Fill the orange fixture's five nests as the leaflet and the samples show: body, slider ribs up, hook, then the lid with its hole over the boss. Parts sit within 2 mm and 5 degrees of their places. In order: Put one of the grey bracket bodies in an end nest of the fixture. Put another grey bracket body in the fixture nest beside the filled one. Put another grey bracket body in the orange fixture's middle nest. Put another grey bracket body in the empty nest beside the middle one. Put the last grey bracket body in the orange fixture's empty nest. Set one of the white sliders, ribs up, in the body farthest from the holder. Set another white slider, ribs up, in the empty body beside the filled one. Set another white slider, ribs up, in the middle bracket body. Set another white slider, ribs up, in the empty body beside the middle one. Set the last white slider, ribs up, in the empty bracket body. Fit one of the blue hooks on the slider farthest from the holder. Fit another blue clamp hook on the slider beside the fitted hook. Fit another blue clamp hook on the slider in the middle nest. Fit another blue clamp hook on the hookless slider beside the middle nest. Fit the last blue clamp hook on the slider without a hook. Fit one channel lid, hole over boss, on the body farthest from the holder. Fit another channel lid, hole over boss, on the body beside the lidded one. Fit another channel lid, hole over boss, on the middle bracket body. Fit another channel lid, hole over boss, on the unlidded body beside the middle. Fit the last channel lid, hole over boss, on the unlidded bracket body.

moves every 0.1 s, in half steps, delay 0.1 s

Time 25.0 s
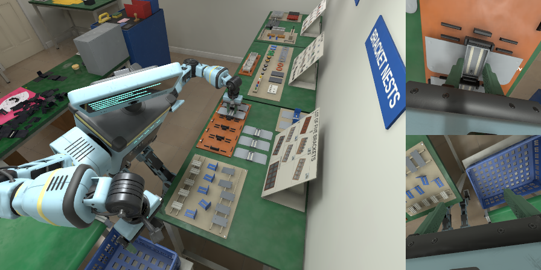C547 R459660300500600501446500416110e382607303 L543727508501600502407501536036e478672551

L500510500
L500510500
hold
hold
L500500500500500500511
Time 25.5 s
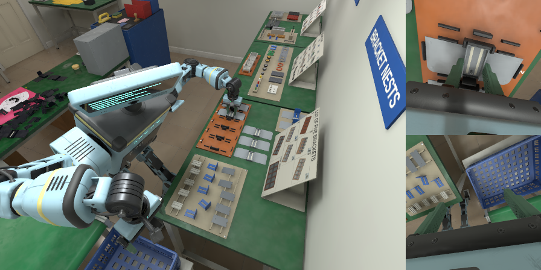C547 R459660300500600501446500416110e382607303 L543730508501600502407501537036e478671551

hold
hold
hold
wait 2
L504488497
L509474491
